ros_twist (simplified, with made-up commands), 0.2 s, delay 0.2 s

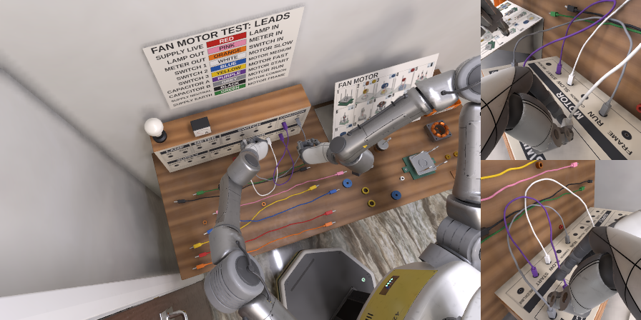R 565 -292 196, 52 -58 -63, 50 80 -32, 9, tips 16 33 135, 17 69 136, 7 47 80, -11 43 71. L 740 -157 172, 74 -21 -63, 50 80 32, 0, tips 17 -38 134, 17 -61 136, 7 -49 68, -11 -46 60. Base. Camera 480 174 1187, 22 -25 -94, -77 -64 -1

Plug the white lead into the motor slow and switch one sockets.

right_twist: {linear: {x: 0.000, y: 0.000, z: 0.000}, angular: {x: 0.00, y: 0.00, z: 0.00}}
right_gripper: {position: 0.009}
right_thumb: {thumb_x: 0.000, thumb_y: 0.000, thumb_z: 0.000}
right_index: {index_x: 0.000, index_y: 0.000, index_z: 0.000}
right_middle: {middle_x: 0.000, middle_y: 0.000, middle_z: 0.000}
right_ring: {ring_x: 0.000, ring_y: 0.000, ring_z: 0.000}
left_twist: {linear: {x: 0.018, y: -0.012, z: -0.001}, angular: {x: 0.00, y: 0.00, z: 0.00}}
left_gripper: {position: 0.000}
left_thumb: {thumb_x: 0.000, thumb_y: 0.000, thumb_z: 0.000}
left_index: {index_x: 0.000, index_y: 0.000, index_z: 0.000}
left_middle: {middle_x: 0.000, middle_y: 0.000, middle_z: 0.000}
left_ring: {ring_x: 0.000, ring_y: 0.000, ring_z: 0.000}
cmd_vel: {linear: {x: 0.000, y: 0.000}, angular: {z: 0.00}}
